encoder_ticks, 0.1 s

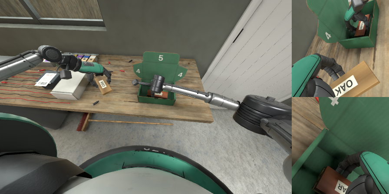R joints 60 23 -85 99 23 -79 81, 473 17 29, 0 1 -100, 100 -2 0, 45, tips 15 14 124, 24 75 125, 6 74 125, -10 43 56, -22 41 51. L joints 1 82 -6 119 94 -54 -25, 409 288 146, 0 1 -100, -65 76 0, 44, tips 14 -16 124, 24 -75 125, 6 -75 125, -10 -42 56, -22 -42 51. Torso joints 333. Base. Head 8 53. Camera 92 10 528, 56 8 -82, 14 -99 -1
2731,2306,1085,3169,2309,1147,2973,45,15,14,124,24,75,125,6,74,125,-10,43,56,-22,41,51,2061,2977,1985,3398,3117,1438,1759,44,14,-16,124,24,-75,125,6,-75,125,-10,-42,56,-22,-42,51,333,0,0,2048,2138,2651

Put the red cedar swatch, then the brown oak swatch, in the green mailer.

2731,2306,1084,3169,2309,1147,2973,50,15,11,124,24,78,125,6,77,125,-10,43,56,-21,41,52,2061,2977,1985,3398,3117,1437,1759,30,16,-40,119,23,-66,124,6,-61,121,-10,-42,56,-21,-41,52,333,0,0,2048,2138,2651
